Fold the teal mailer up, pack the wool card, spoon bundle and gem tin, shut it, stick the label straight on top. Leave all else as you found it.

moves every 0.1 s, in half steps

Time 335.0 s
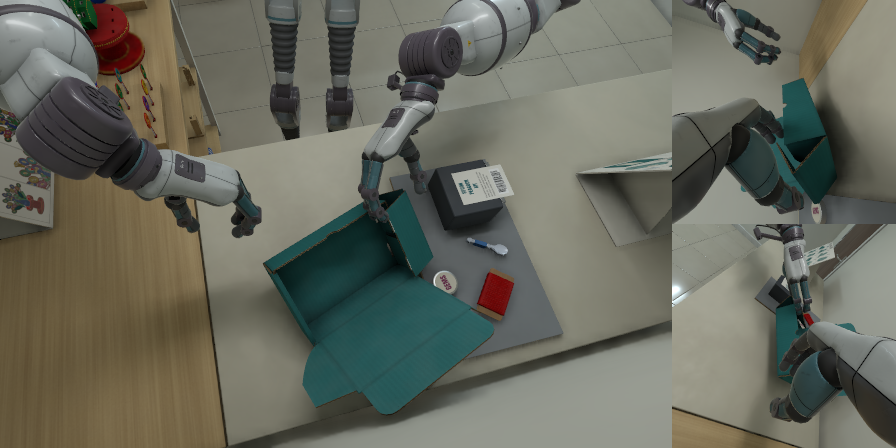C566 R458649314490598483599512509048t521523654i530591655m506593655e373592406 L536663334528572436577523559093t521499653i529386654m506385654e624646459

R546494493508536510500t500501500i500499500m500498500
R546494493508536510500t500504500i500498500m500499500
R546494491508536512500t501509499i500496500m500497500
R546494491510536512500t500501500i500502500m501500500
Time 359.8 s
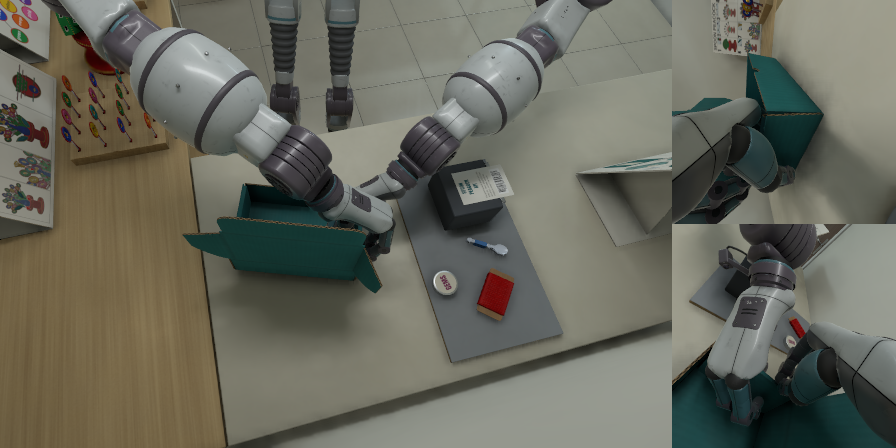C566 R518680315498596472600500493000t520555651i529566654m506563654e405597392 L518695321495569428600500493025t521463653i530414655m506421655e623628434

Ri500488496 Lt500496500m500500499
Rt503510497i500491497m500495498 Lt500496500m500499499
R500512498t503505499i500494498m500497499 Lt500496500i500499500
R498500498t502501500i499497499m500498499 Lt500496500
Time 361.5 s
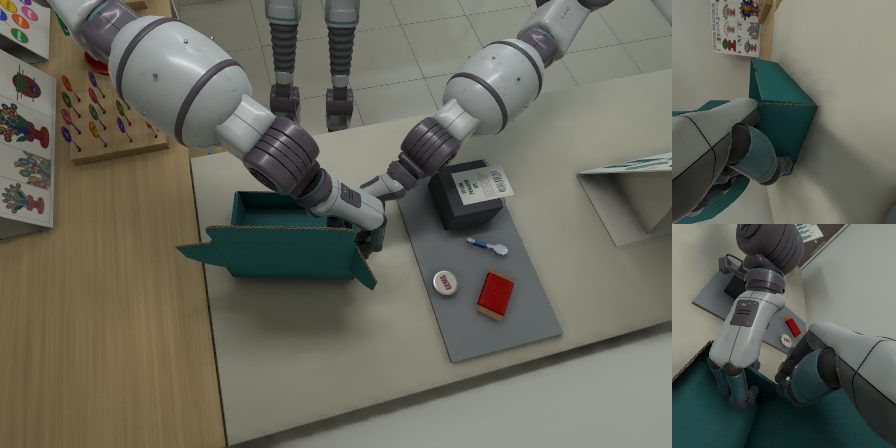C566 R514674314498596472600500493000t520552652i530566655m506564654e401594393 L518695321495569428600500493004t522448651i530422653m506424654e623628434

hold
R500502500 Lt500490497
L500502502i500505499
hold
R500502500500498500500 Lt501483493i499510497m500510496
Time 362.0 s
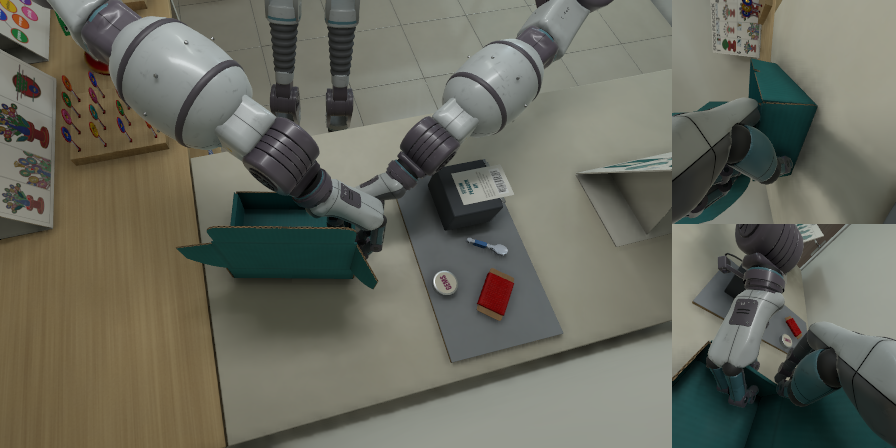C566 R514674314498596472600500493000t520552652i530566655m506564654e401594393 L518695322495569428600500493004t522448651i530423653m506424654e623628434

R498502500500496500500 L498500500t501485494i499509497m500509496
R496502500500494500500 Lt501486495
R494502500500494500500i500499499 L496500500t501483493i500510496m500510496
R494502500500494500500 Lt502480492i500512496m500511496
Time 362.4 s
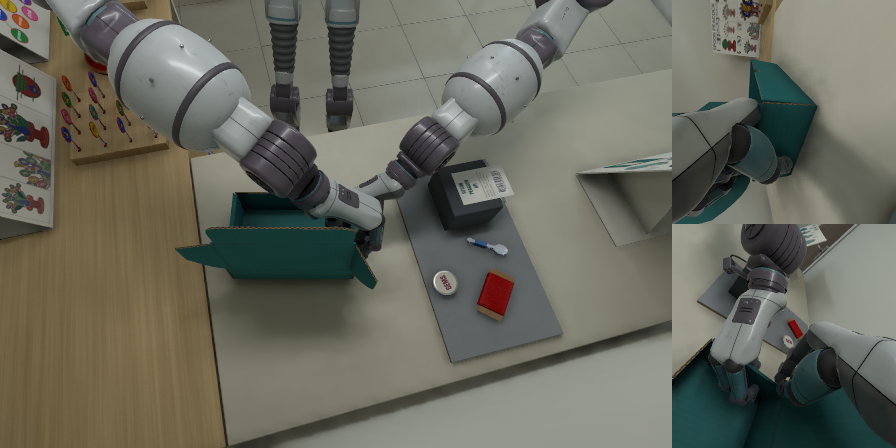C566 R513674314499596472600500497000t520552652i530566655m506564654e401595393 L518695322495569428600500493003t522448651i529423653m506424654e623628434

R496504500500494500500 Lt502477490i500514495m501512495
R496506500500494500500 L498502500
R498510500 Lm501512495
R500514500 L496502500t501480491i500513495m500511495
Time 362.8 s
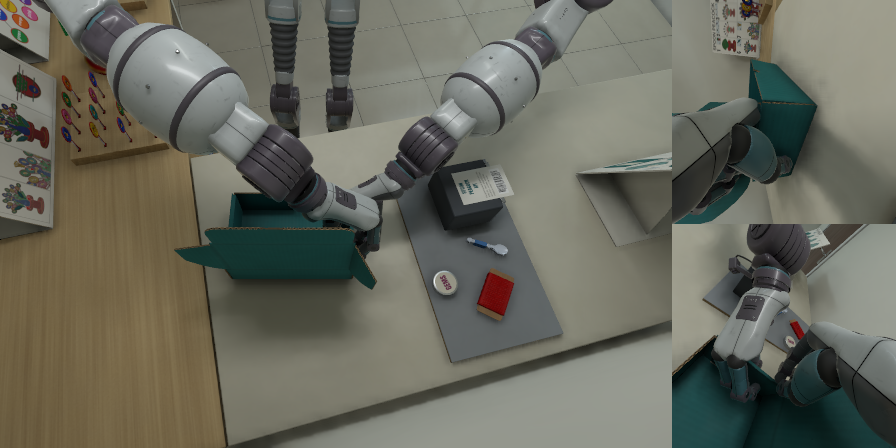C566 R512676314500596472600500500000t520552652i530566655m506564654e400597394 L517695322495569428600500493003t522448651i529424653m506425654e623629434

R500516500 L498504502t500486495i500508498m500509497
R500516500 L500506502t500487495
R500516498 L500508500m500509496
R500514500 L500510500t501483493i500511496m500510495
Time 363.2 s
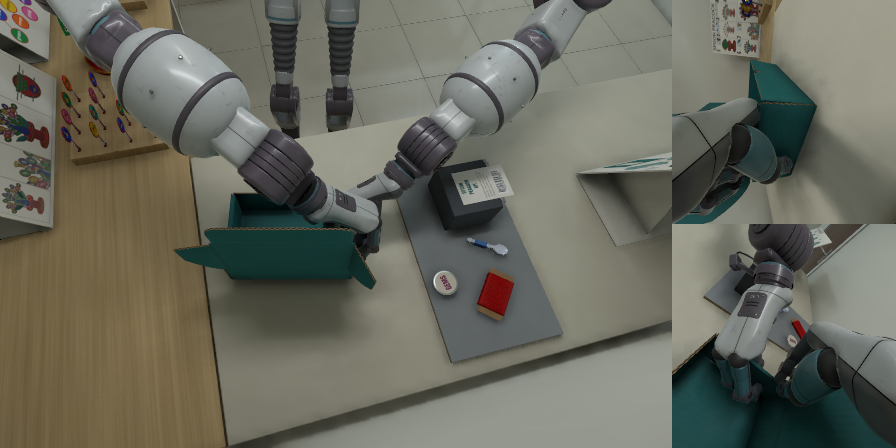C566 R513678314501596472600499500000t520552652i530566654m506564654e401598394 L517696322495569428600500493003t522448652i529424653m506425654e623629434

R500514500 Lt501480492i500512496m500511495
Lt502477490i500514495m501512495
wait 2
Lt502480492i500512496m501510496
Rt501500499 Lt501486495i500508497m501508497
Lt501490496i500506498m500506497
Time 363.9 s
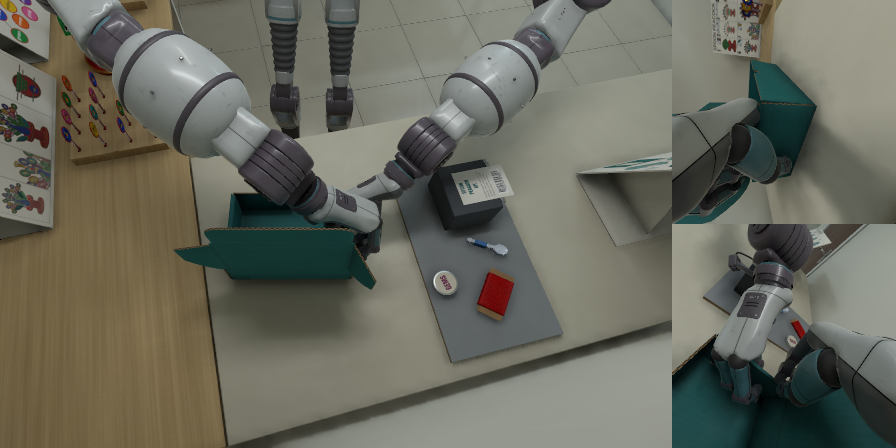C566 R513678314501596472600499500000t520552652i530565654m506563654e401599394 L517696322495569428600500493003t521448652i529424653m506425654e622629434

Lt500493498i500504499m500505498
Lt500495498i500503499
Rt501501500 Lt500496499i500502499
Lt501496499i500501499
R494516498 Lt501497499i500501500
R492518498
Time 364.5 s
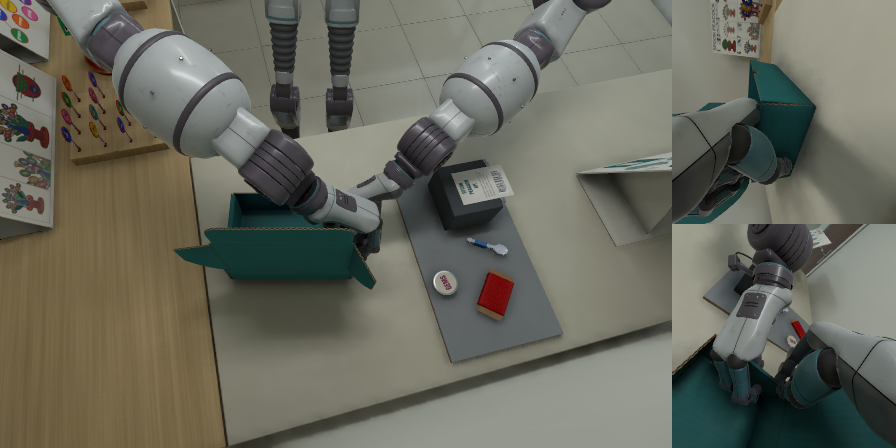C566 R513678314501596472600499500000t520551652i530565654m506563654e401599394 L517696322495569428600500493005t521450652i529423653m506425654e622629434

R490520500 Lm501504498
R490522500
hold
hold
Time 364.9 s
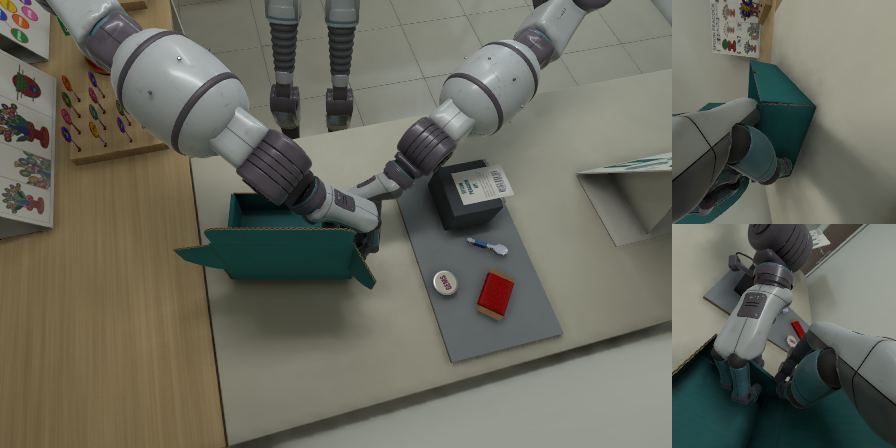C566 R513678314502596472600498500000t520551652i530566654m506563654e401599394 L517696322495569428600500493005t520450652i529423653m506425654e622629434

Rt501501500 L498502498508496500500t502497500i500501500
L494498500516490498500
L490494500520488498500m500504499
L490492498518488498500t502495499i500499500
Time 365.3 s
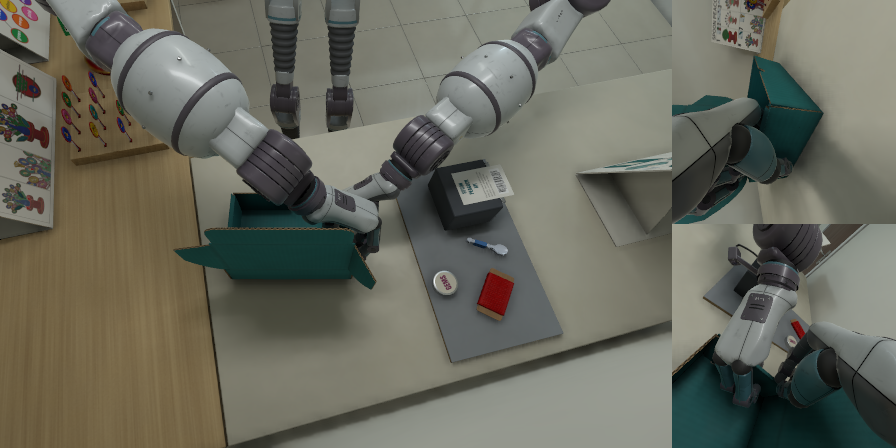C566 R513678314502596472600498500000t520551652i530566654m506563654e401599394 L516696322500576435600500500007t520452653i529424653m506426654e621630433

L492494498512492500500t502493498i501500500
hold
Ri500499500m500498500 Li500501500
R494518498
Rt501502500
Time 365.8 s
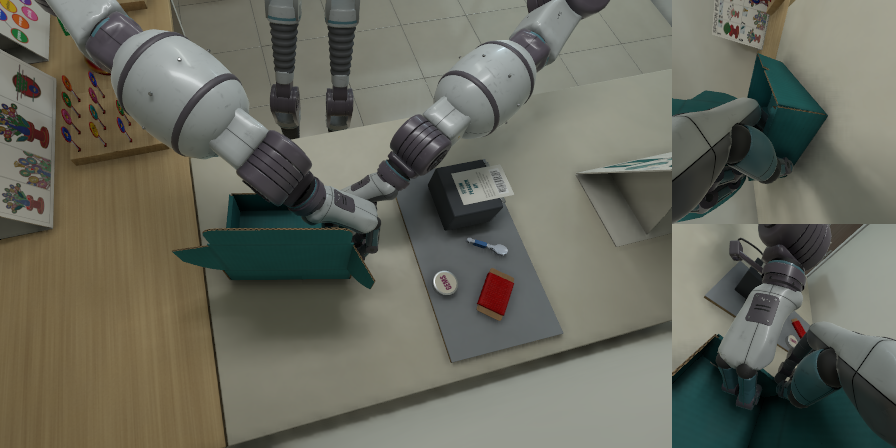C566 R512678314501596472600499500000t520551652i530566654m506563654e401599394 L516695323501578438600500502006t521452653i530424653m506426654e619630431

Rt501502500 Lm500504499
Lt502491497i500502499m500505498
R496520498 Lt502481493i500508498m500508497
R498522498 Lt504472488i500514495m500511495
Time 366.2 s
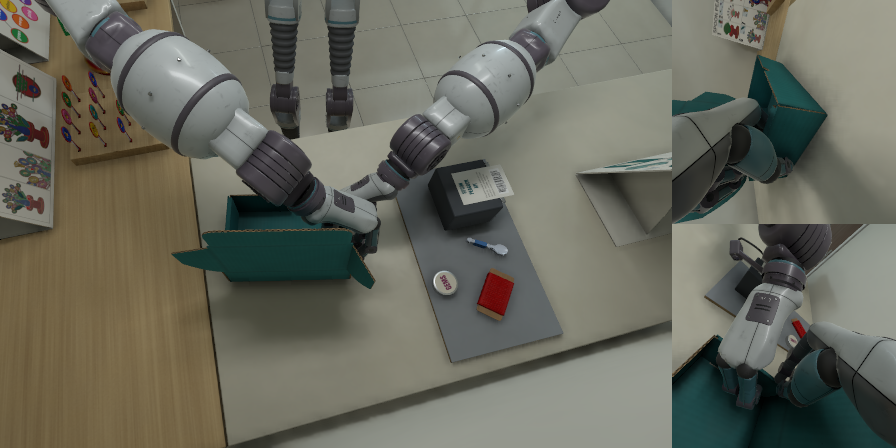C566 R512678314501596472600499500000t520551652i530565654m506562654e401599394 L515695322501578438600500502005t522451653i530425653m506426654e619630431

Lt503472488m500512495
hold
Rt501502499
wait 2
L494502502500496500500t502478491i499509497m501509496
